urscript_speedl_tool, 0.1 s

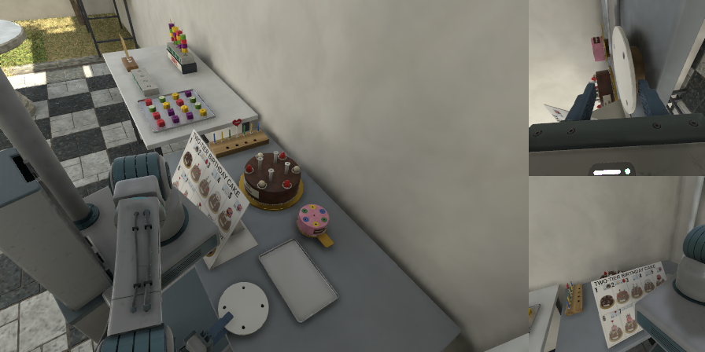R -58 833 256, 65 18 74, -13 98 -13, 57. Base. Camera 882, 4 70 71, 100 -6 0

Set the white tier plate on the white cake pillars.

speedl(in_tool([0.000, 0.000, 0.009, 0.00, 0.00, 0.00]), a=5)
rq_move(130)
set_base([0.000, 0.000, 0.00])
